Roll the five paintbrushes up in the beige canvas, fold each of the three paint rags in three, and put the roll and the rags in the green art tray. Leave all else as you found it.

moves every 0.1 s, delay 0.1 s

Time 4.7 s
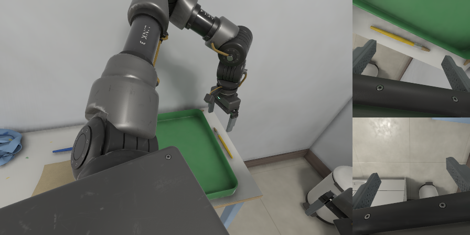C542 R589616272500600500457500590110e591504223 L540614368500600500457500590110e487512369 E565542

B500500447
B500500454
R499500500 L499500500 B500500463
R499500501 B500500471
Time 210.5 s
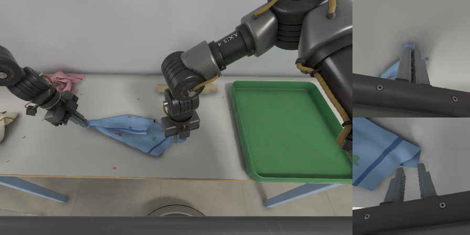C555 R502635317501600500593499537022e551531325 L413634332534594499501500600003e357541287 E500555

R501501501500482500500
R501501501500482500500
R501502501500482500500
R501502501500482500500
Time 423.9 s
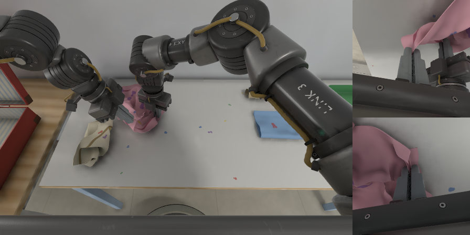C555 R480639346501600501592500460003e529542321 L463609320542591500500500600002e376532305 E500555

hold
R500503499500500500500
hold
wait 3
R503491499500503500500 L500493501
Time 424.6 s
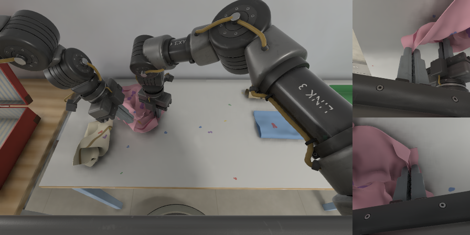C555 R479639346500600500591500460003e529542321 L463609320542591500500500600002e376532305 E500555

R507479498500506500500 L500486502
R510469498500508500500 L500481503
R511467496499508500500 L502481503
R515468498499510501500 L505480505500500501500e506482500
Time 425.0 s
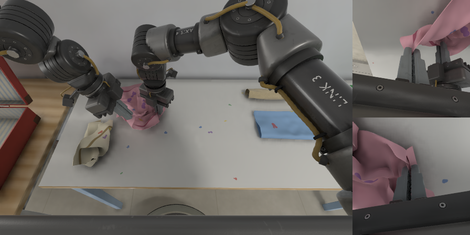C555 R482631346500600501588500453003e533537322 L463604321542591500500500600002e376529304 E500555

R520470499499511501500 L507480507500500502500
R524471500499513502500 L509480508500500503500
R525470500499513502500 L511479508500500503500
R524471499499513502500 L510480507500500503500
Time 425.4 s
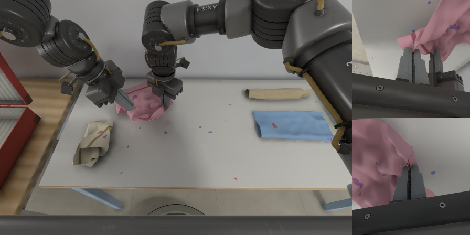C555 R491617345497600500578502438003e547528324 L466595324539592500500500600002e381521305 E500555

R524471499499513502500 L509480508500500502500
R524471499499513502500e531479498 L509480508500500502500
R524470500499513502500e529472494 L509480509500500503500
R524471500499512502500e527473493 L510480507500500503500
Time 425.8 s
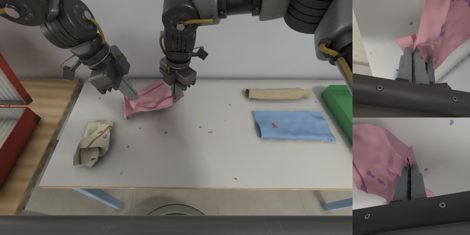C555 R499608345495600500568503427003e556523324 L469588327537593500500500600002e385516306 E500555

R524471500499513502500e529478493 L509480508500500503500
R524471500499513502500 L509480508500500502500
R524471500499513502500e528480490 L510480508500500502500
R524471500499513502500e526476487 L509480508500500503500
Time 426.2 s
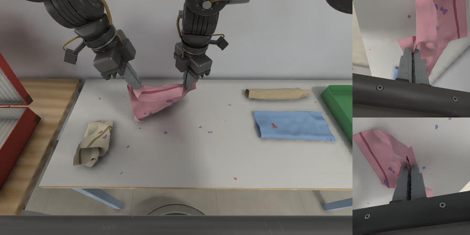C555 R510595345491600500552504415003e570511320 L473580331533594500500500600002e392508307 E500555

R524471500499512502500e526478487 L510480508500500503500
R524473501499511502500e526484489 L513481509501500502500
R525477502499509502500e526489490 L517482510501500502500
R525479503499508502500e526490489 L519483511501500502500
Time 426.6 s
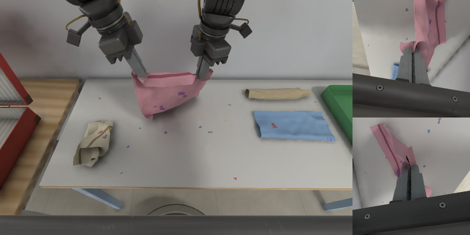C555 R519584346489599500539505408003e581504316 L478572334530595501500499600002e400502308 E500555

R526479503499508502500e525489488 L520482511501500502500
R526478503500508502500e522484484 L520482511501500502500
R526478502500508502500e521482483 L519482510501500502500
R525478502500508502500e520485484 L518483511501500502500
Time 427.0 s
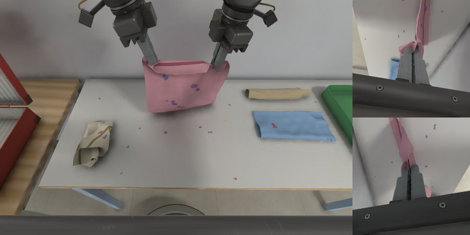C555 R529576347486599501529505404003e590499310 L486565339528596501500499600002e411497309 E500555

R525478503499508502500 L519482511502500502500
R526479504499508502500 L519483511501499502500
R527479504500508502500e517488483 L519482511501499502500
R526479503500508501500e515484480 L519482511501500502500
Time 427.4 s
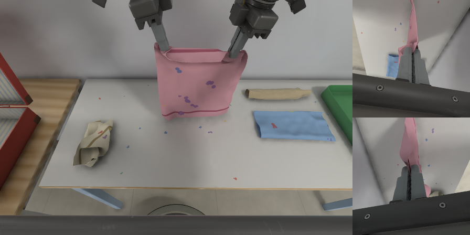C555 R539568348482598502518505402003e598495304 L493558343525597503500497600002e422492308 E500555

R526478502500508501500e513486482 L519483510502500502500
R526478502500508501500e514490485 L518482510502500502500
R526479503499508502500e514493486 L518483511501500503500
R527479504499508502500 L518482512501500503500e538486487
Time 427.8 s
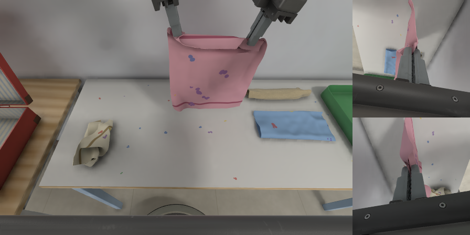C555 R549559349480598504508506400003e603491298 L501552347523597504501496600002e435488306 E500555

R526481503499508501500 L517484511e536486485
R518486501e505492489 L510488507501499502500
R508494500500503499500e501494494 L502495503501499501500
Re499497497 L496499501
